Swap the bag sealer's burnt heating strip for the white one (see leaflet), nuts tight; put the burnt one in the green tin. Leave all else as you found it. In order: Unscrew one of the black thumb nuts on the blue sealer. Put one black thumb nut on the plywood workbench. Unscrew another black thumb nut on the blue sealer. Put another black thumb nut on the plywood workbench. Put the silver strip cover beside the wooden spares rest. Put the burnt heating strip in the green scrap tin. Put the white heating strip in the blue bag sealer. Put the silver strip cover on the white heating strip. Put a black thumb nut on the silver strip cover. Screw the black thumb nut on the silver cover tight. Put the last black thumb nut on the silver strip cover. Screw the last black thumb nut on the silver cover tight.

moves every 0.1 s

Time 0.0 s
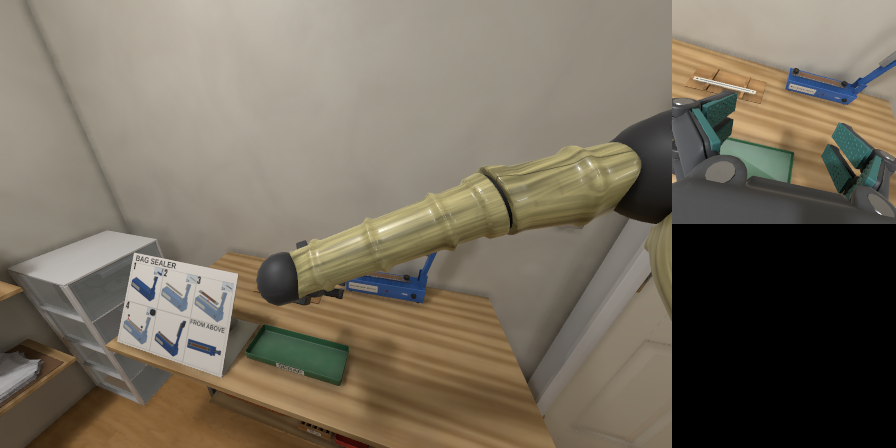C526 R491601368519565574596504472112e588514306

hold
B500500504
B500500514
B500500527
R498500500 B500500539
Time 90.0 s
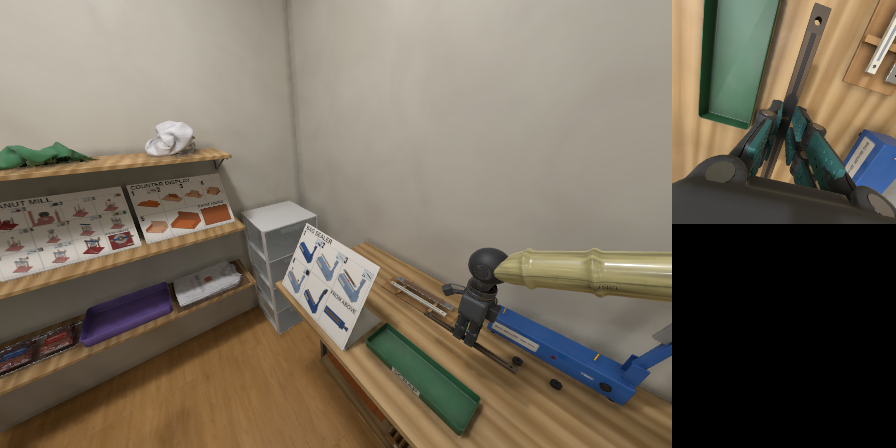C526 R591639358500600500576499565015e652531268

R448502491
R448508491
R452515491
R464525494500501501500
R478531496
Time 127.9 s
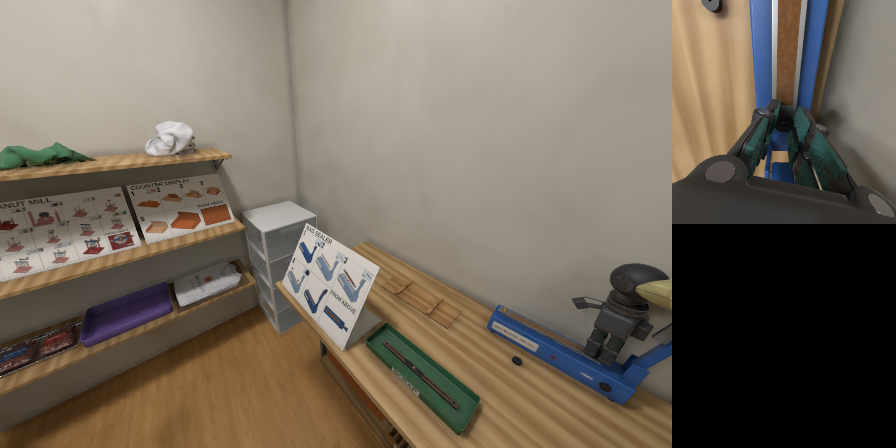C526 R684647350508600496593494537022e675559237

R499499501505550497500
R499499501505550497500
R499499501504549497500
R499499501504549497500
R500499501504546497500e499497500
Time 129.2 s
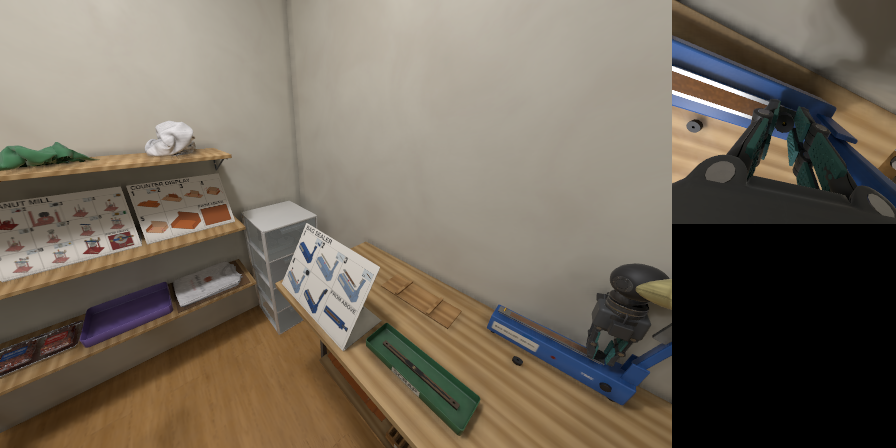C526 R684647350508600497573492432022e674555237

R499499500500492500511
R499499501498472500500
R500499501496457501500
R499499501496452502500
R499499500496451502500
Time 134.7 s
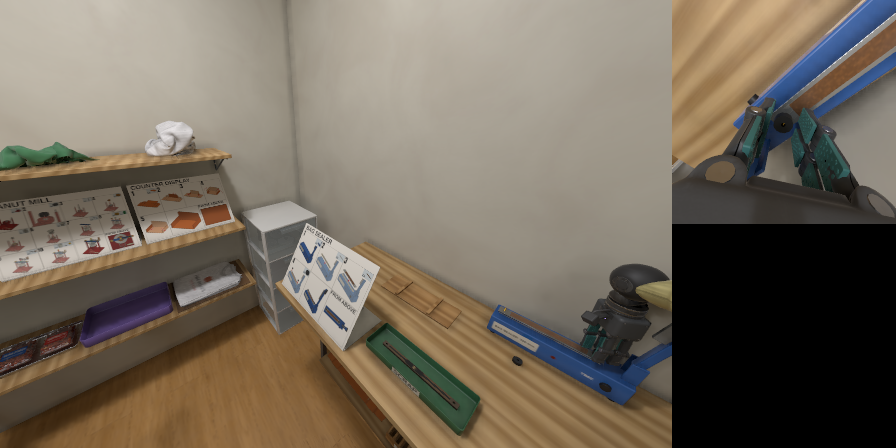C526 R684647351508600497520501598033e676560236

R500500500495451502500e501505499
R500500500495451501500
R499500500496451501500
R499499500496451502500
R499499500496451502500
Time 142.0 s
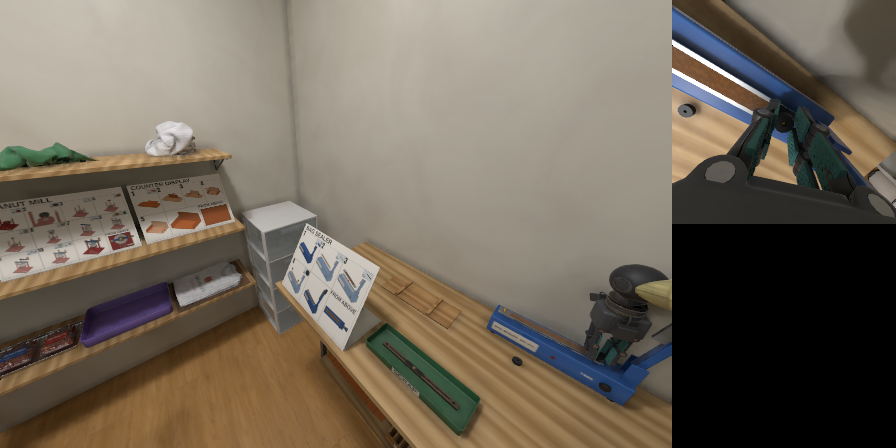C526 R684647351508600497579492440022e674555238

hold
hold
hold
R499499501498479500511
R499499501497458501500
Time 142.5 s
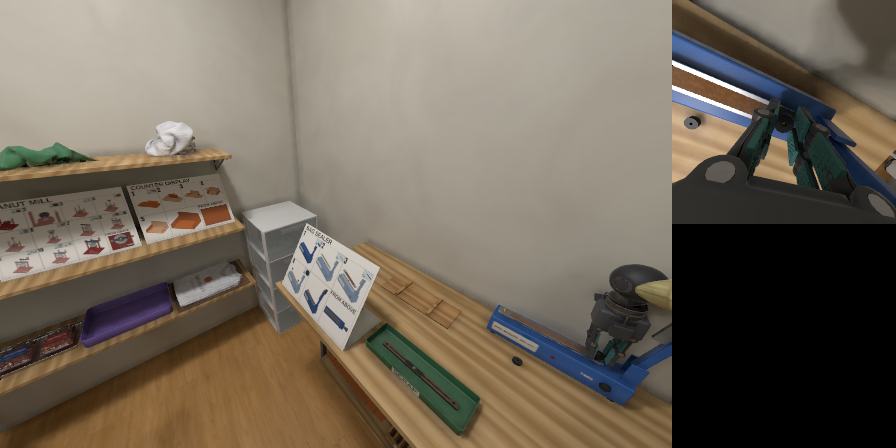C526 R684647351508600497581491442024e674555238

R499500500496451502500
R499501499496451502500e502507498
R499500500496451501500
R499499500496451501500
R499498500495451502500
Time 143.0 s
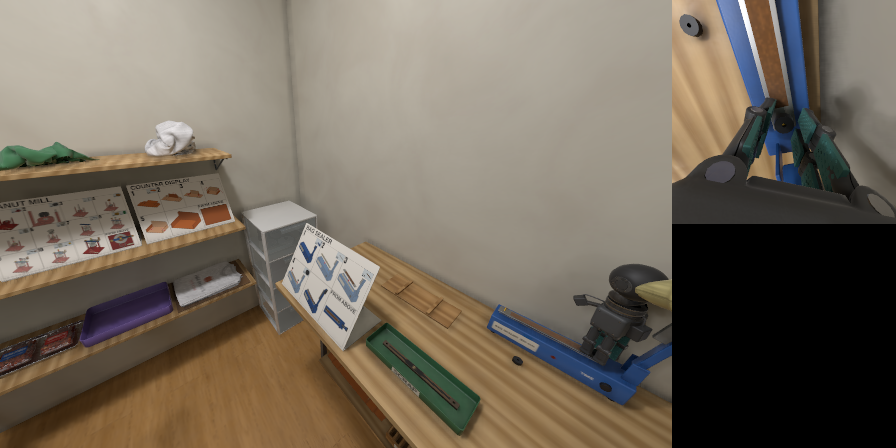C526 R684647351509600497594493532033e675557237

R499499500495451502500
R499500501496451502500e502507498
R500500500496451502500
R500500499496451501500
R500499500496451501500
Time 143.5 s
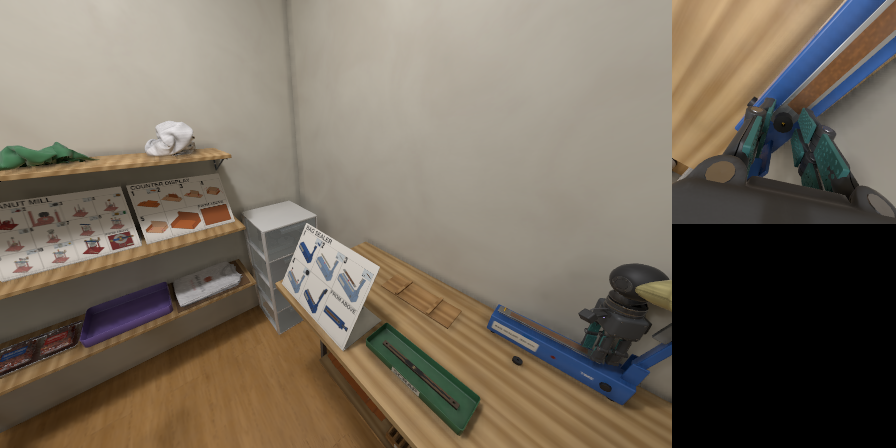C526 R684647351509600497529500596033e675560236

R499500500496451502500
R499500500495451502500
R500500499495452501500
R500499500496451501500
R499499500496451502500e502507498
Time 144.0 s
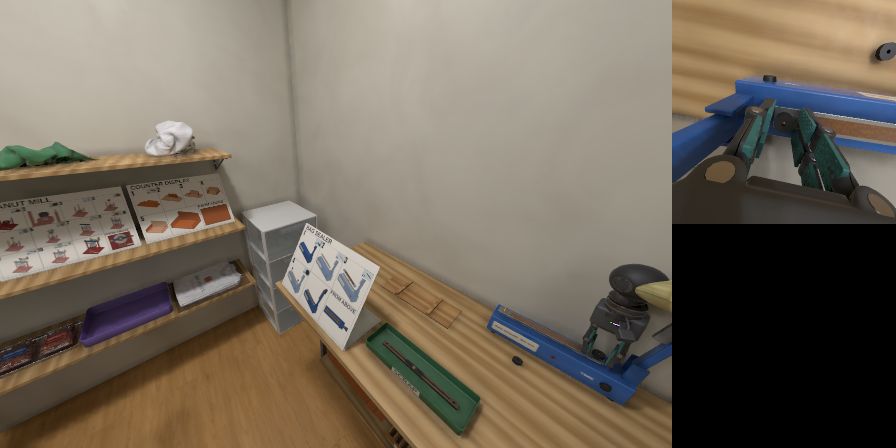C526 R684647350509600497440508580033e676561236

R499499500496454502484
R500500500497469501500
R499500500499489500500
R499500500501516499500
R499500500503539499500
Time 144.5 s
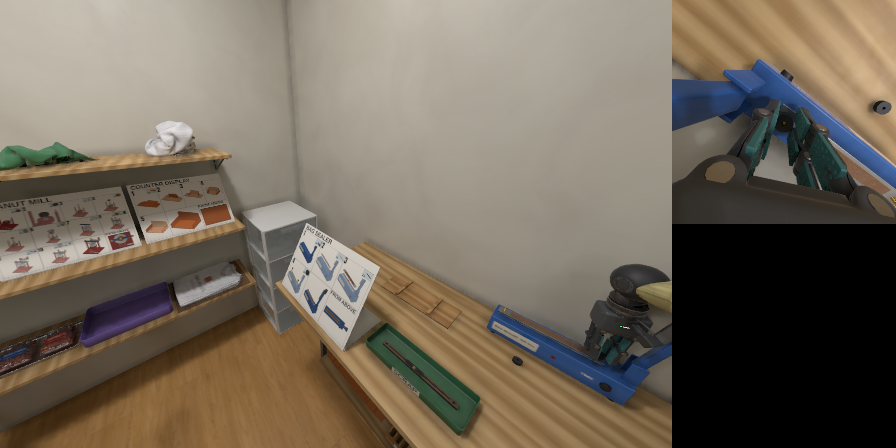C526 R684647350508600497416509553022e676563235

R499500501504549498493
R499500501505550498500
R499500501505550498504
R499500500504550498500e500500500
R499500501504550498500
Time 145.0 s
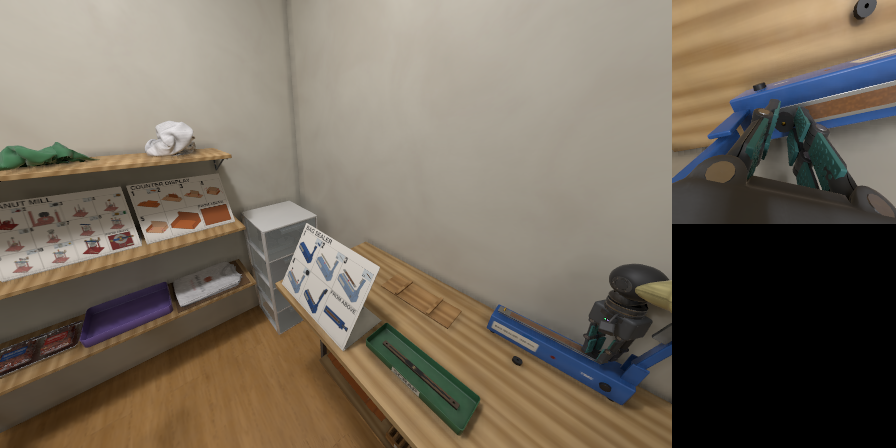C526 R684647351509600496495504600021e676561236

R499500501505550498500
R499500501506550498500
R499500501506550498500
R499500501505549498500
R499499501505549498500
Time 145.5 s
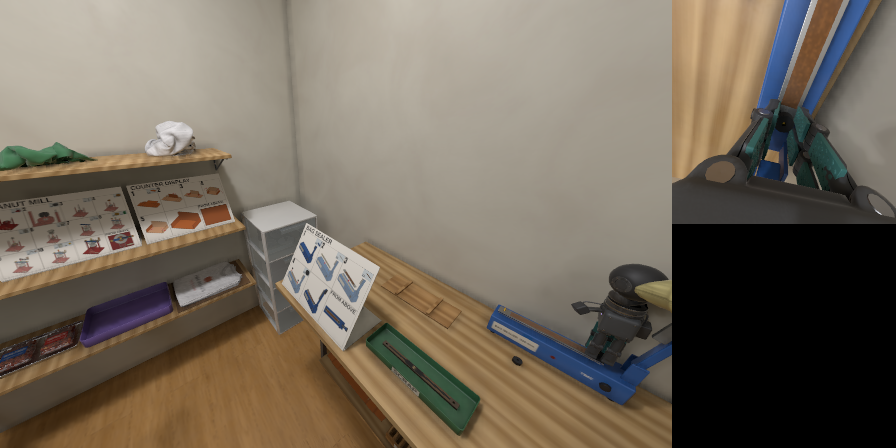C526 R684647351508600496579496562021e675558237

R499499501505550498500
R499499501505550497500
R499499501505549497500e499496501
R499499501505549497500
R499499501505550497500
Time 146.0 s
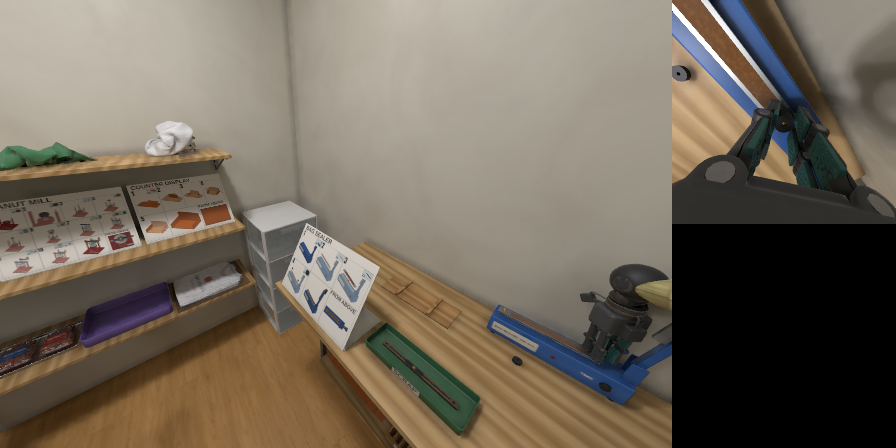C526 R684647351508600497595492471021e674556237

R499499501504547497500
R499499501503529498500
hold
hold
R499499501500500500500
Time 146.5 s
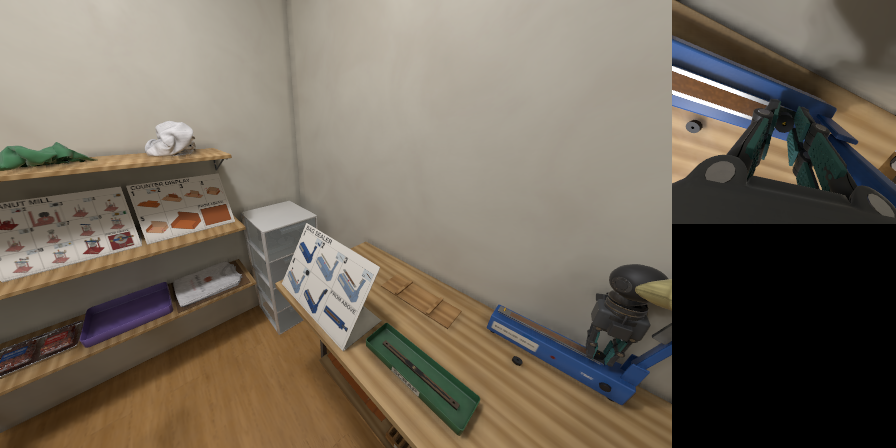C526 R684647351508600497573492432021e674554238

hold
R499499500
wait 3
R499499501498479500511
R499499501496458501500
R499499501496452502500
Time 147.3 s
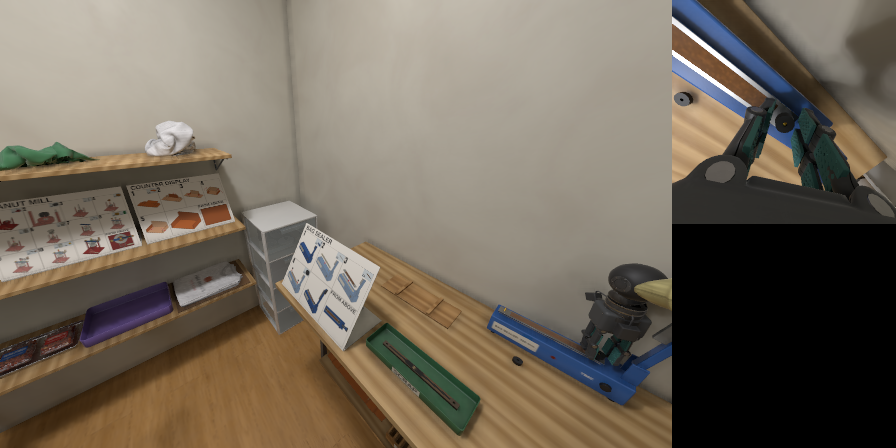C526 R684647351509600497594491467032e674555238

R500500500496451502500
R500500499496451502500
R499500500496452501500
R499500500496452501500
R499499500495451502500
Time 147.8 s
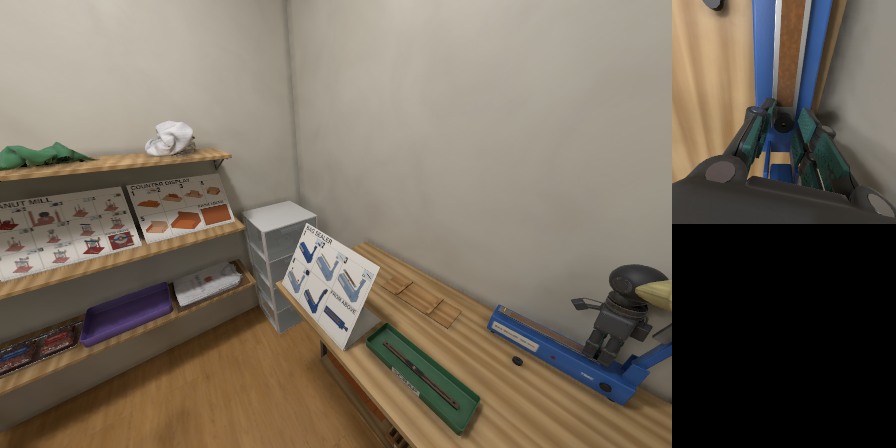C526 R684647351509600497583494556032e675557237

R499499500495451502500
R499500500496452502500e502507498
R499500500496452502500
R500500500496452501500
R500499500496452501500
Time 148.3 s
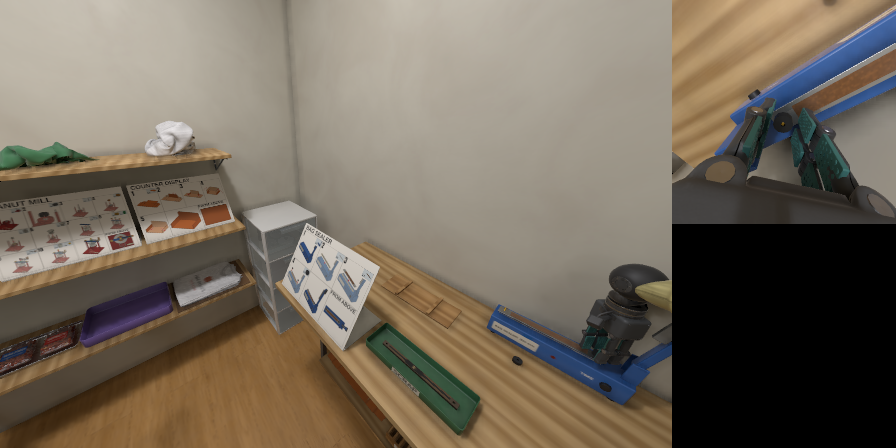C526 R684647351509600497504502600032e675559236

R499499500496452502500
R500499500496451502500
R500500500496451501500
R499500500495452501500
R499500500495455501484e501505499
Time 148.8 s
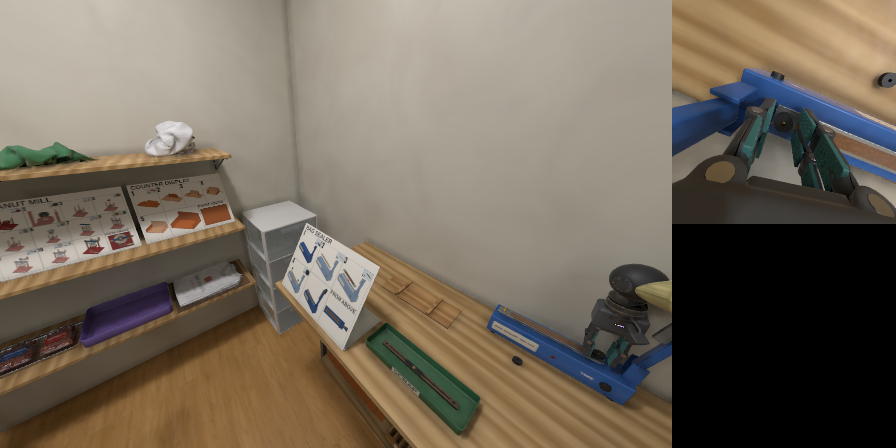C526 R684647351509600497423509563032e676561236

R499499500497469501500
R500500499499489501500
R499500500502516500500
R499500500504539498500
R499500500504548498493
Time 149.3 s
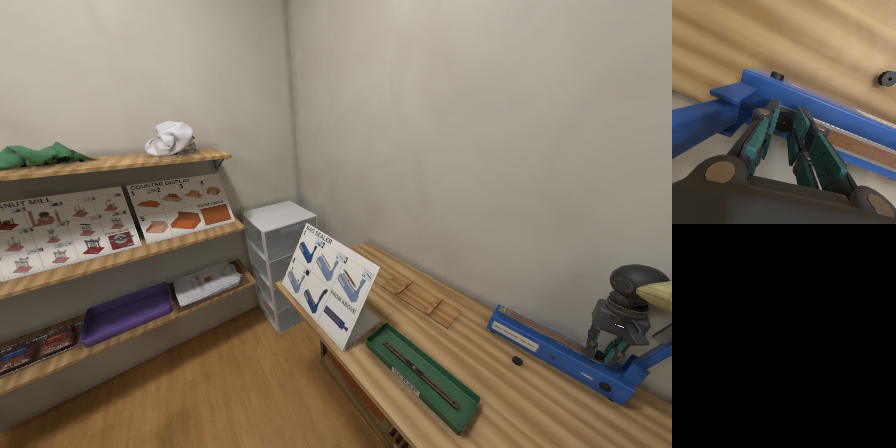C526 R684647350509600497436508577021e676562235

R499500501504549498504
R499500501504549498500
R499500501505550498500e500499499
R499500500505550498500
R499500500505549498500
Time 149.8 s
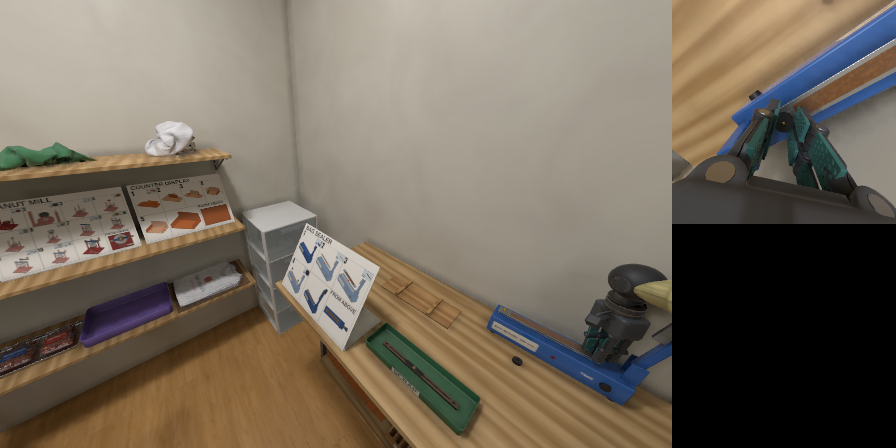C526 R684647351509600496526502597021e675560237

R499499501505549498500
R499499501506549498500
R499499501506549498500
R499499501505549497500
R499499501504549497500e499497500
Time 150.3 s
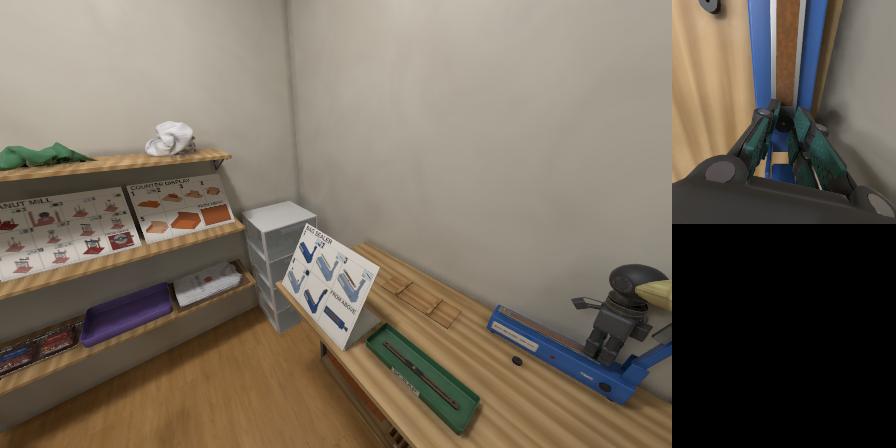C526 R684647351508600496593494536021e675557237

R499499501505549497500
R499499501505550497500
R499499501505549497500
R499499501504549497500
R499499501504546498500
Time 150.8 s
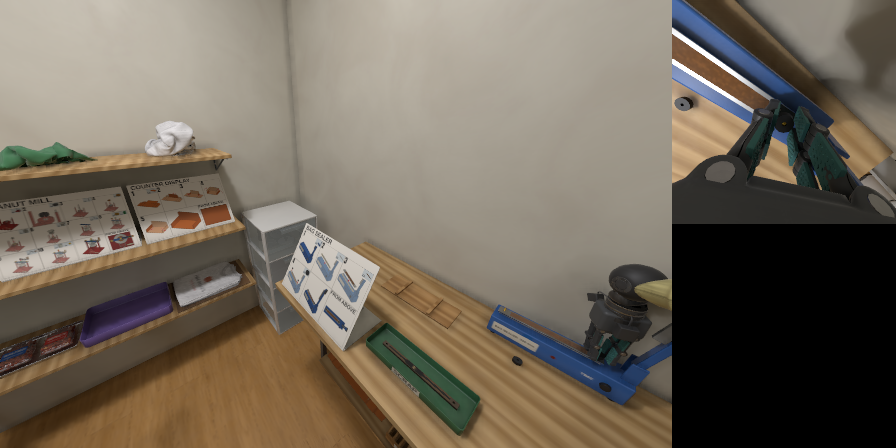C526 R684647351508600496583491445021e674555238

R499499501503528499500
R499499501502509499500
hold
R500499501500500500500
hold
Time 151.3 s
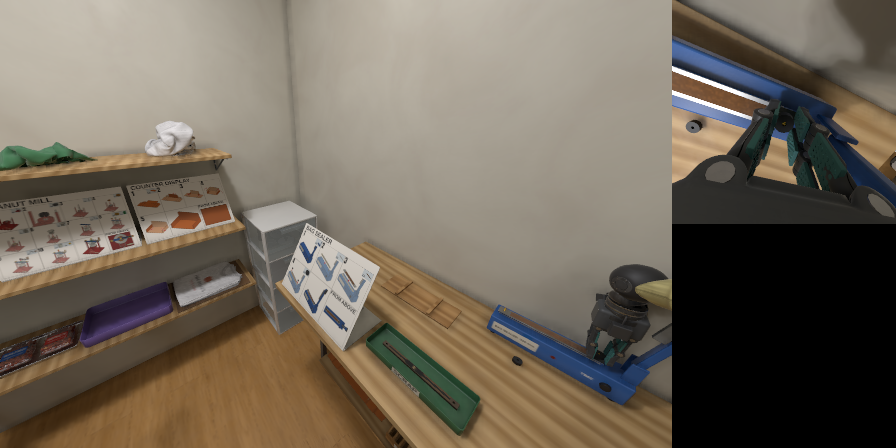C526 R684647351508600497573492432021e674554238

hold
R499500500500500500500
hold
hold
hold
R499499500500500500500
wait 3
R499499500500496500512
R499499500498479500500
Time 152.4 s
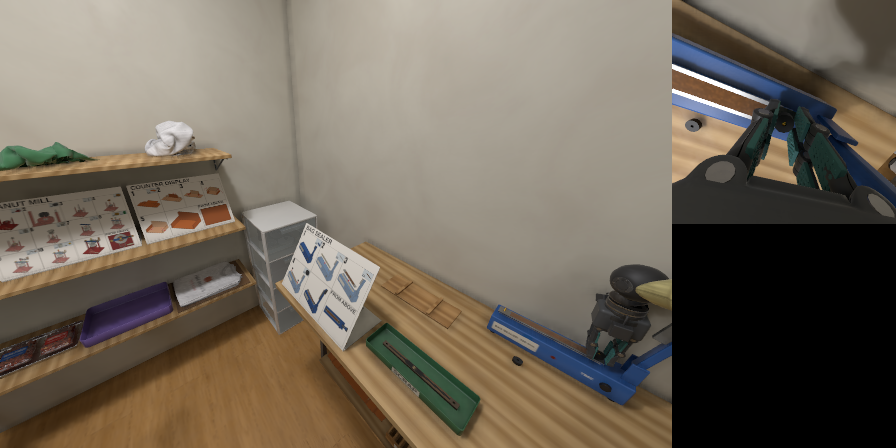C526 R684647350508600497577492437028e674554238

R499499501497461501500
R499500501496454502500
R500500500496453502500
R500500500496453501500
R499500500496453501500
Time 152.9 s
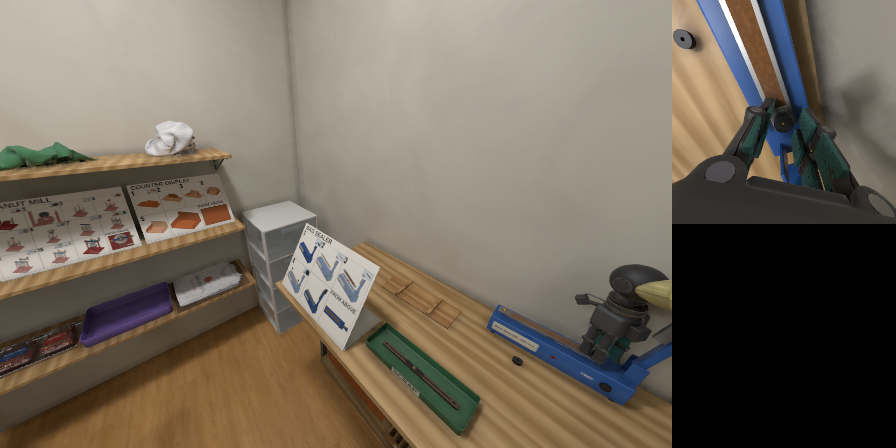C526 R684647351509600497598492519033e674556237

R498499500496453502500
R499499500496453502500
R500500500496453501500
R500500500496453501500
R499499500496453502500e502507498
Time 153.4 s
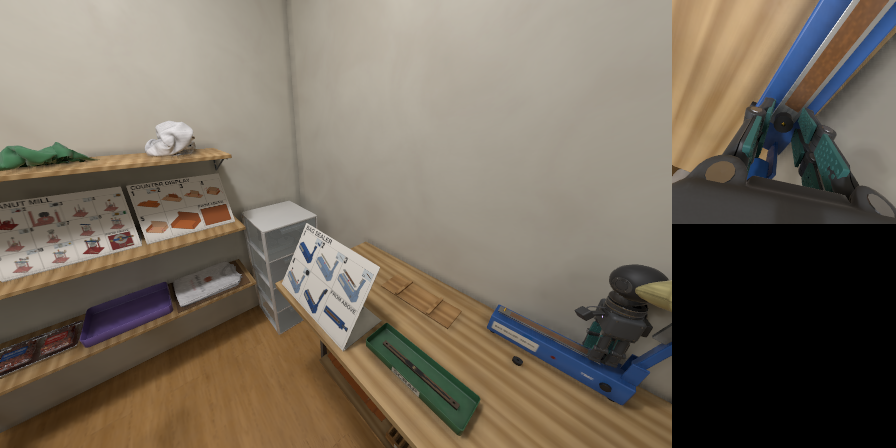C526 R684647351509600497545498589033e675558237

R499499500496456502467
R500500500497470501500
R500499500499486500500
hold
R499499500500499500500
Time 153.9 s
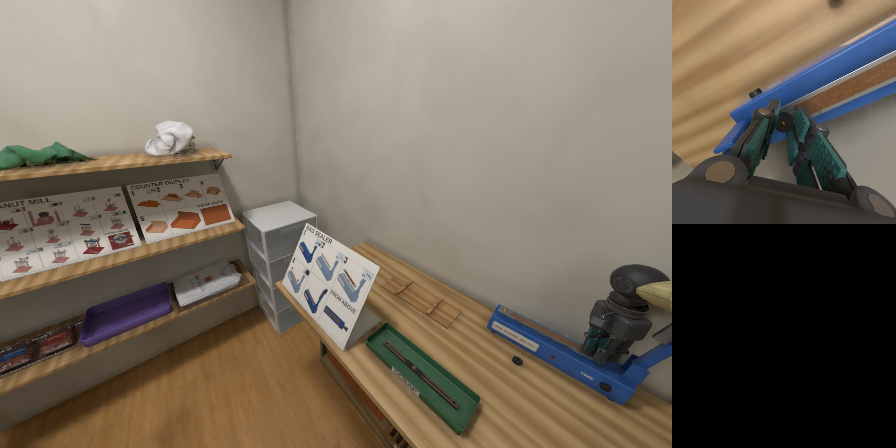C526 R684647350508600497508502600021e676559236

hold
hold
R499499500501514499500
R499499501502528499500
R499499501503532499500
R499499501504532498500
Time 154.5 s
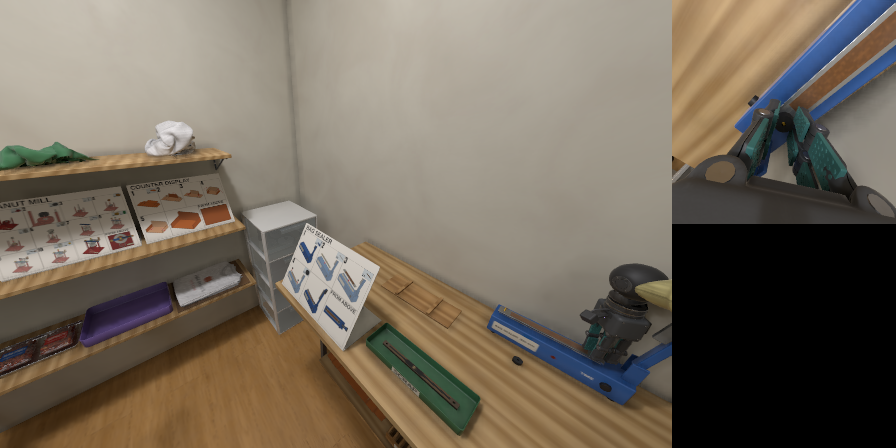C526 R684647351508600496540500592021e675558237

R499499500504532498500
R499499500503531498500
R499499501502524498500
R499499501502515498500
R499499501502511499500e501501497
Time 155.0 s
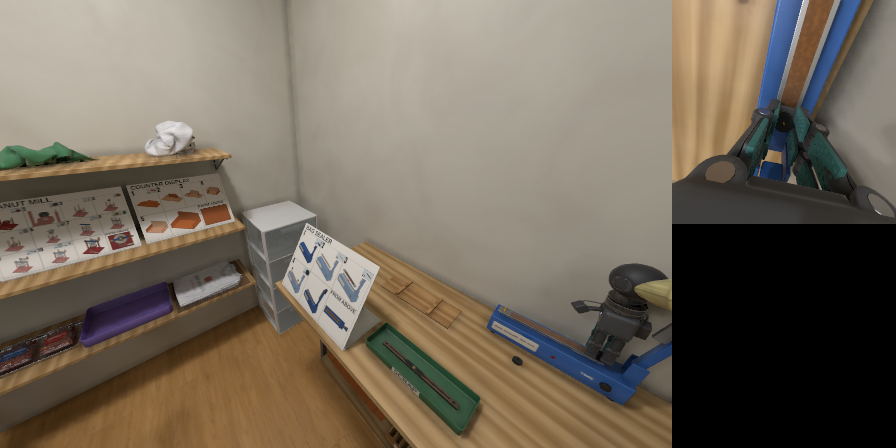C526 R684647351508600496578496563021e675557237

R499499500502511499500
R499499500502511499500
R499499501501511499500
R499499501501512499500
R499499501501512499500
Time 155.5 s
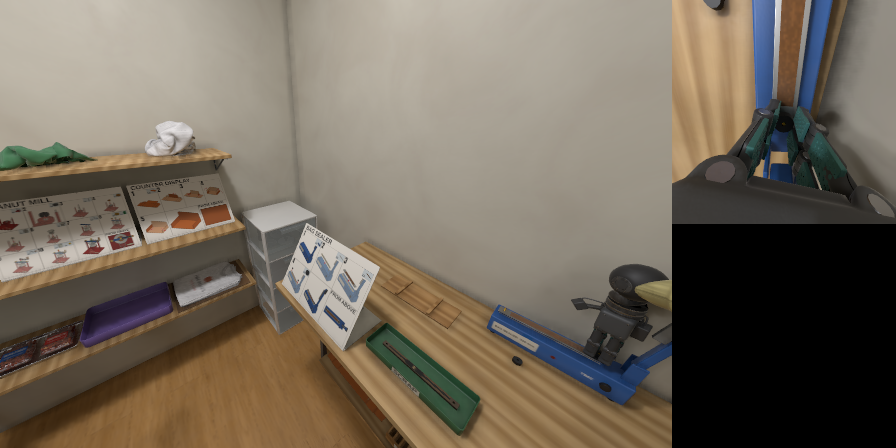C526 R684647351508600497589494546021e675557237

R499499500500498500500
hold
hold
hold
hold
R499499500500500500512
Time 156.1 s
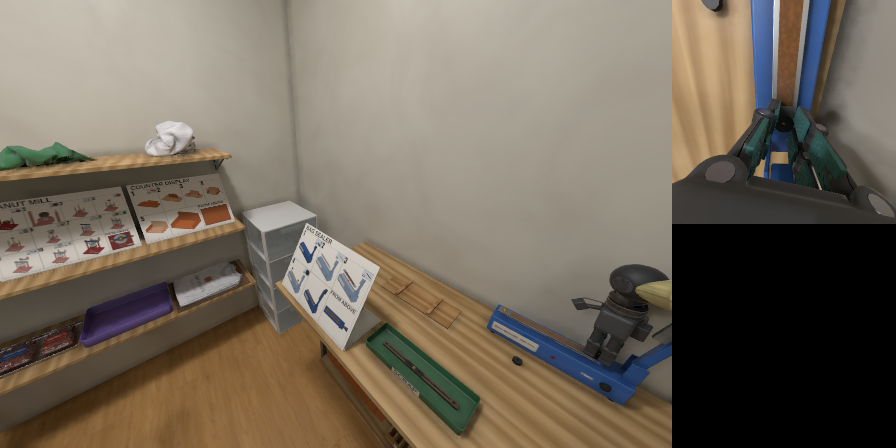C526 R684647350508600497588494547021e675557237

hold
hold
hold
hold
R500493500
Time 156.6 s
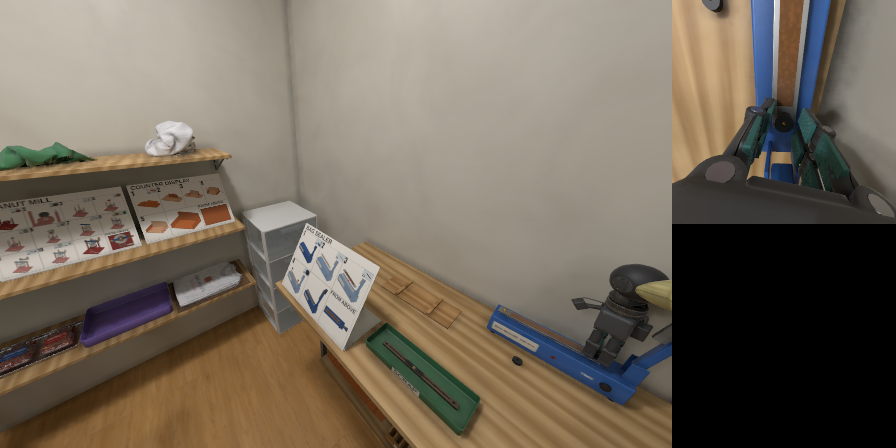C526 R684647350508600497588494547033e675557237

R498485501500499500500
R487482503500497501500
R473485506500495502500
R460491508500494502500
R451495510500495502503
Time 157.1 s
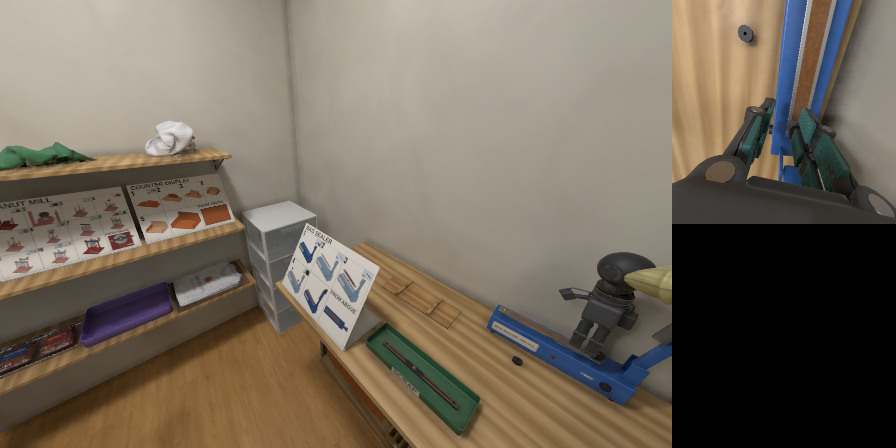C526 R671640353506600498585496553034e673553238

R448499511500496501500
R448503511500496502500
R451512510501494503500
R456522509501493503500
R469531506501494503500e499516515
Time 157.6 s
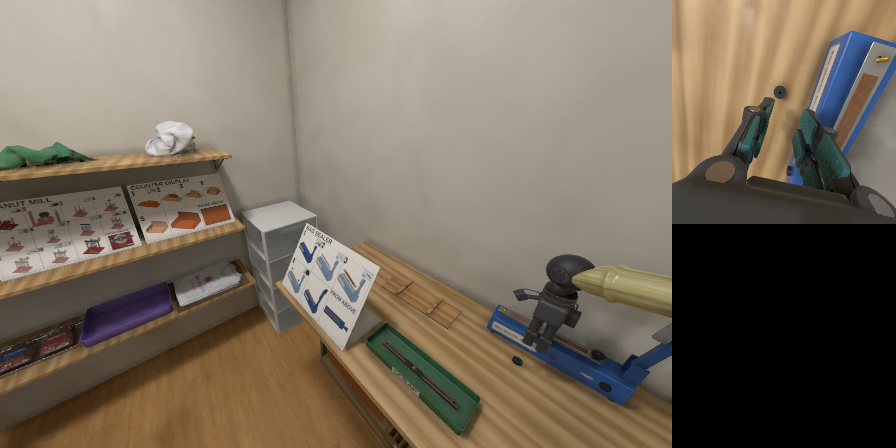C526 R645647359503600499579499562036e670552247

R483536503500494503500e502521509
R493532501501495502500
R499524500
R500512500500499501500
R499503500
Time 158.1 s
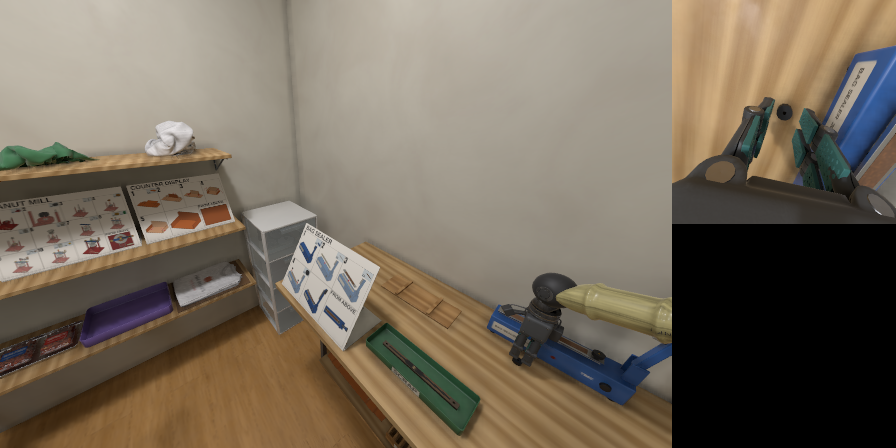C526 R642659360500600499575501566036e671560251

R499500500
hold
hold
R500500500
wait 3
R499509500500500500497
R499518501
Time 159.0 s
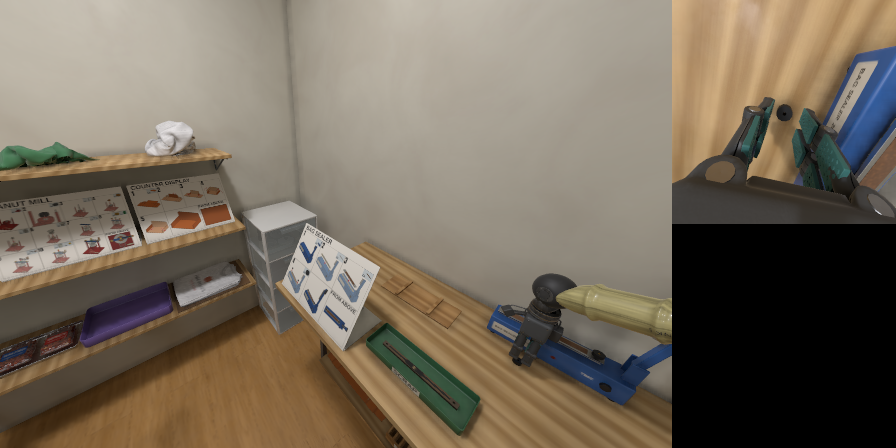C526 R642661360500600499575501566033e671561252

R500520501
R500515500
R499508499
hold
hold
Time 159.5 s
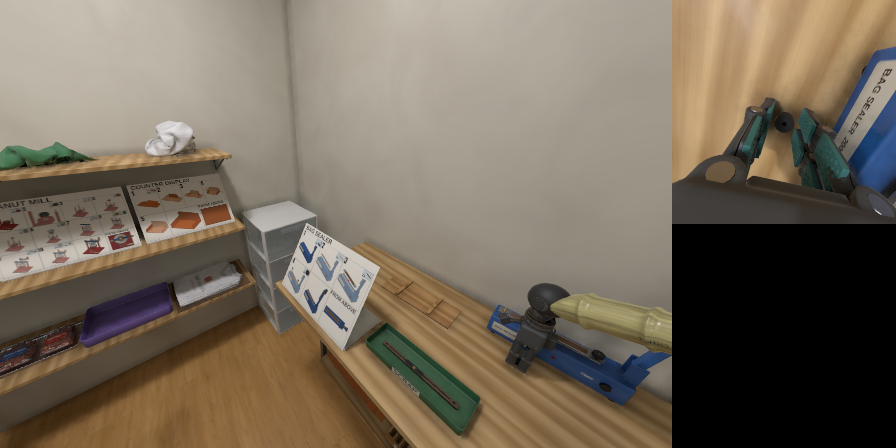C526 R642668360500600499575501566033e671564253

R500500500500500500484
hold
hold
hold
hold
R500500500500500500493
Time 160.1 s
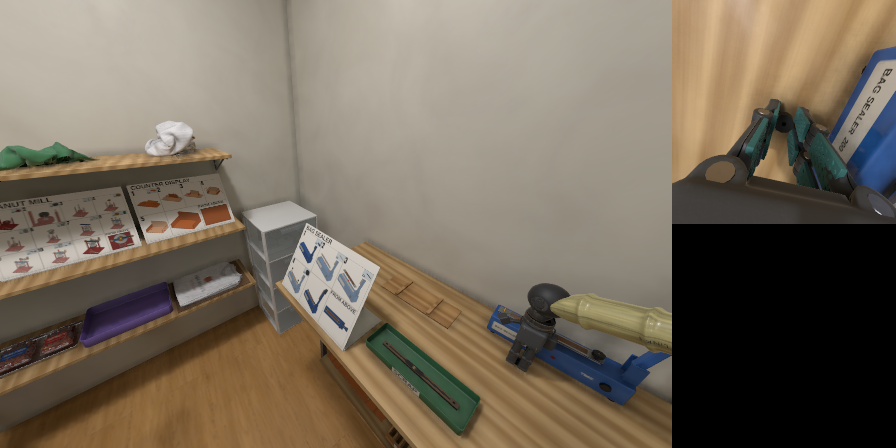C526 R642668360500600499575501566022e671564253

hold
R500500500500500500504
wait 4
R499500500
R499498500
R499487500
R500473501
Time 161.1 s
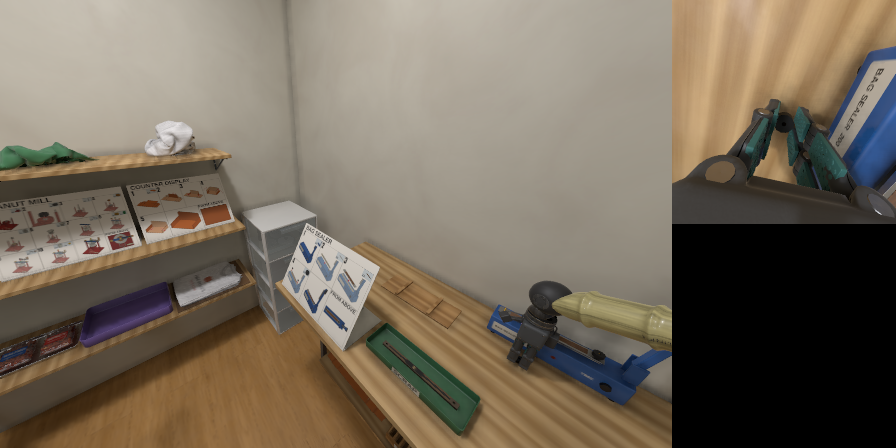C526 R642664360500600499575501566022e671563252

R500459504
R500451508
R502452518
R505459528
R507473541
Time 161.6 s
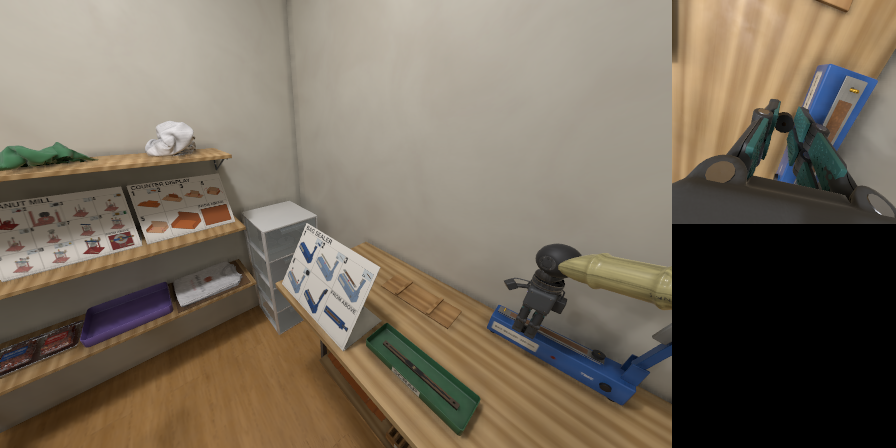C526 R644641370499600499575501566022e668553254

R508487548
R508498548
R507503542
R505508529
R503511517
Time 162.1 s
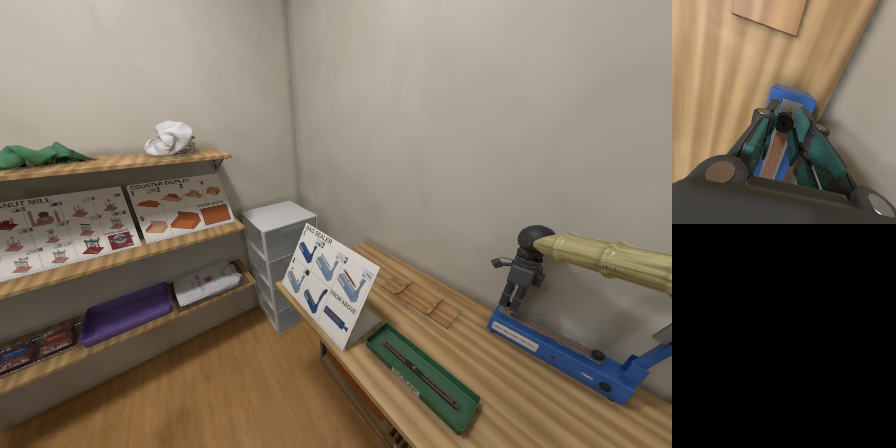C526 R648641390499600499575502566022e658556274

R502509508
R500504502501500499500
hold
hold
hold
hold
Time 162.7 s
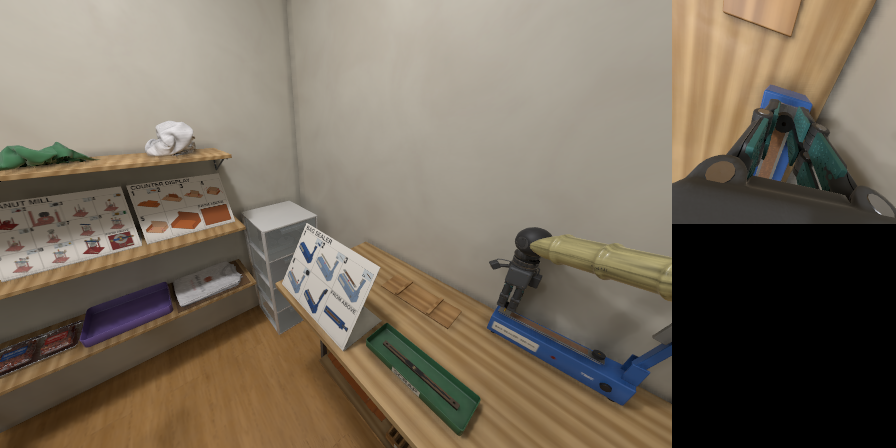C526 R648643392500600500575500566022e657558275

hold
hold
hold
R500500500
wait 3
R500500500
R500502500
R501504500
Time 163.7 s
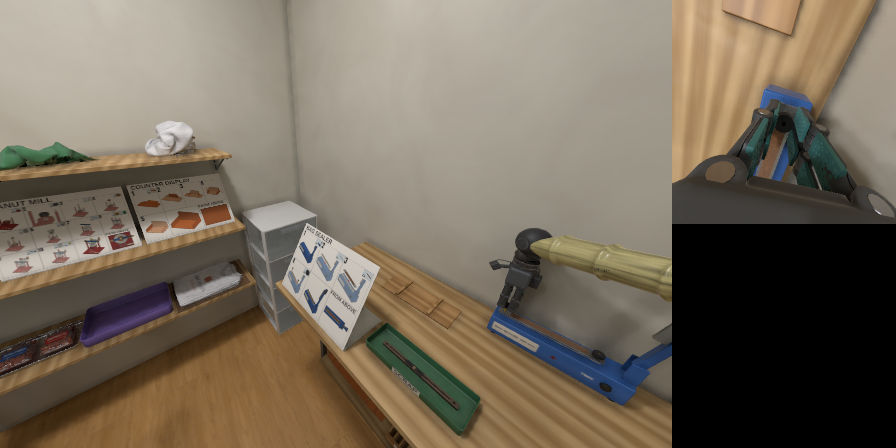C526 R649643392500600500575500566022e657558275

R500505500
R500505500
R499506500
R500506500
R500504500
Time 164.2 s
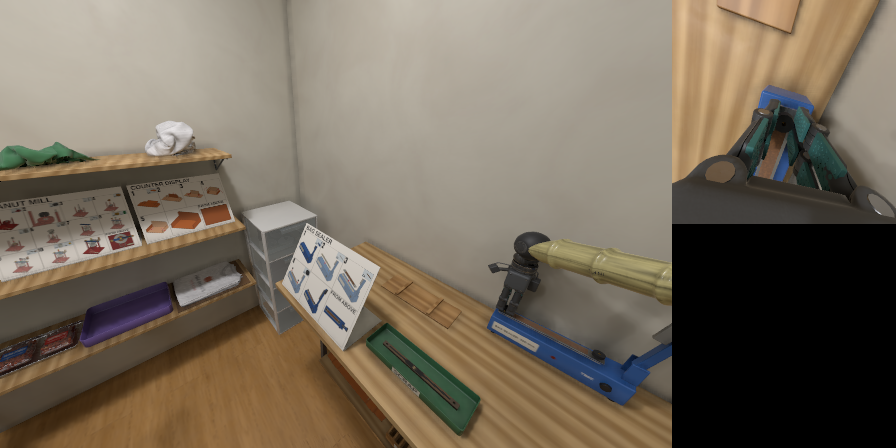C526 R649646392500600500575500566022e657559276

hold
hold
R499501499501504498500
R499501499503511497500
R499501499503526498500e501496497
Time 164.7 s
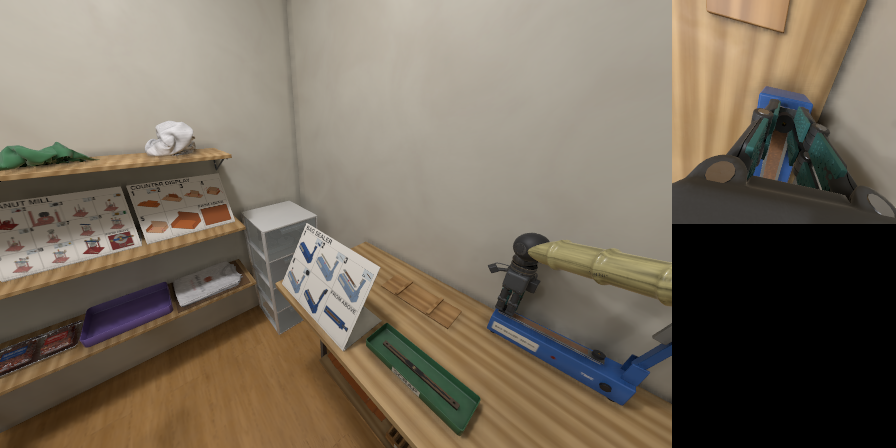C526 R649647392503600502583497556022e658558275

R499501499502542499500
R499501499502550500500
R499501499502551501500
R499501499502551501500
R499501499502551501500
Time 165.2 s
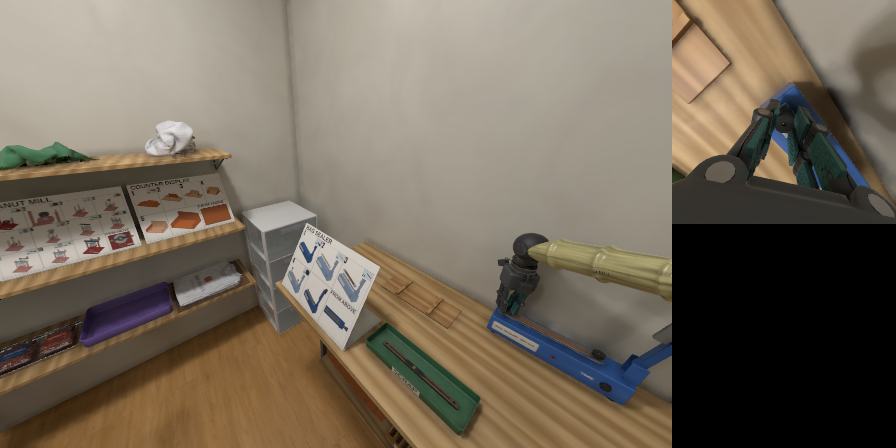C526 R648646392503600503594498466022e656554276

R499501499501551501500
R500501499501550501500
R499501499502550501500
R499501499502551501500
R500501499502551501500
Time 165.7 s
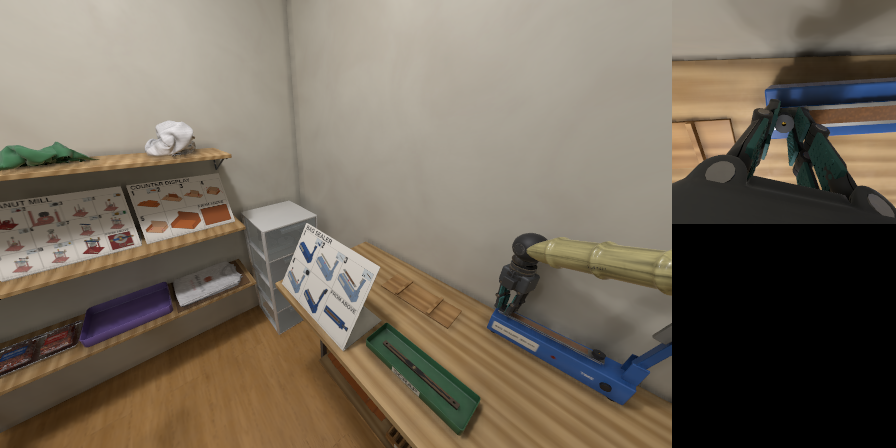C526 R648646392504600502527501404021e653549277

R500501499502548501500
R500501499501530501500
hold
R500501499500502500500
hold
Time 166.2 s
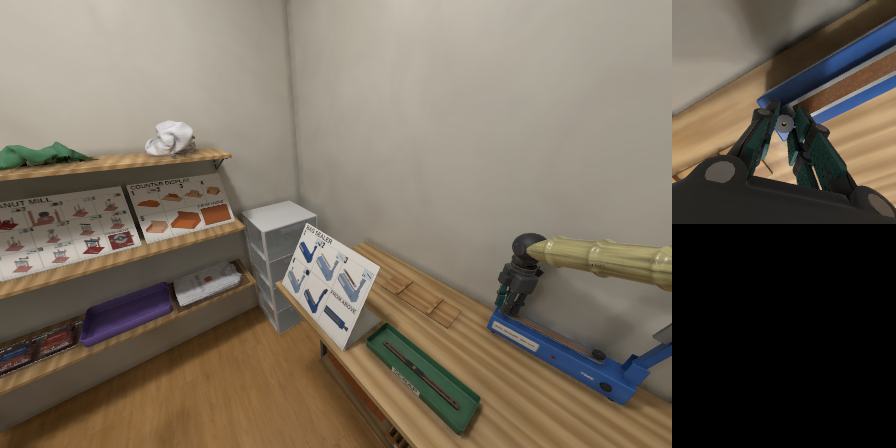C526 R648646392504600502491503400021e651546278

hold
R500500499499478500511
R499500499499457500500
R499500499498450499500
R500499500498449499500
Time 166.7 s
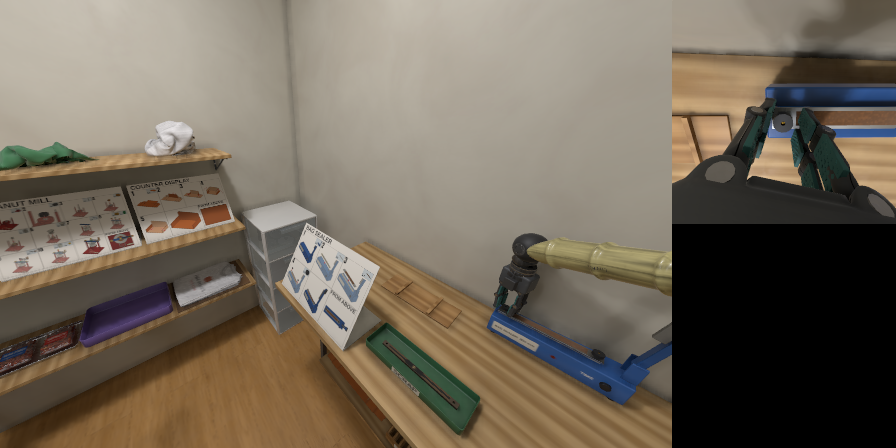C526 R648646392504600502550500413033e653549277

R500499500498449499500
R499500500499448499500
R499500500499448499500
R500500500498449499500
R500500500498450499500
